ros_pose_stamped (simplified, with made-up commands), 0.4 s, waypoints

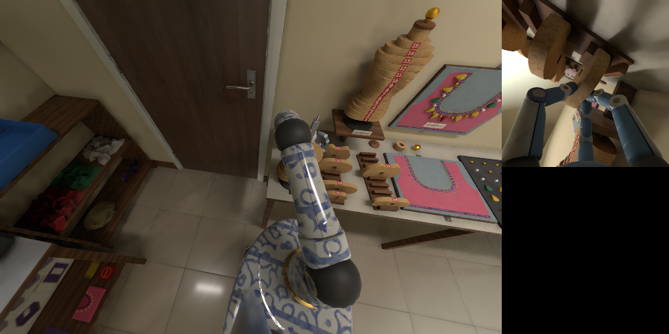R 621 8 98, 15 -86 -50, 99 17 0, 12, tips 0 -22 146, 0 7 144, -10 7 142. Base. Camera 6 174 743, 50 18 -85, 33 -94 0
pose: {position: {x: 0.6206, y: 0.0085, z: 0.0983}, orientation: {x: 0.557, y: 0.662, z: -0.325, w: 0.382}}
gripper: {position: 0.0122}
thumb: {thumb_x: 0.0000, thumb_y: -0.0223, thumb_z: 0.1464}
index: {index_x: 0.0002, index_y: 0.0074, index_z: 0.1442}
middle: {middle_x: -0.0102, middle_y: 0.0073, middle_z: 0.1422}
base: {forward: 0.0000, left: 0.0000, turn_left: 0.000}

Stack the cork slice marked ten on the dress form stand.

pose: {position: {x: 0.6220, y: 0.0102, z: 0.1320}, orientation: {x: 0.553, y: 0.665, z: -0.325, w: 0.383}}
gripper: {position: 0.0123}
thumb: {thumb_x: 0.0000, thumb_y: 0.0049, thumb_z: 0.1320}
index: {index_x: -0.0223, index_y: -0.0128, index_z: 0.1216}
middle: {middle_x: 0.0101, middle_y: -0.0055, middle_z: 0.1264}
base: {forward: 0.0000, left: -0.0001, turn_left: 0.000}
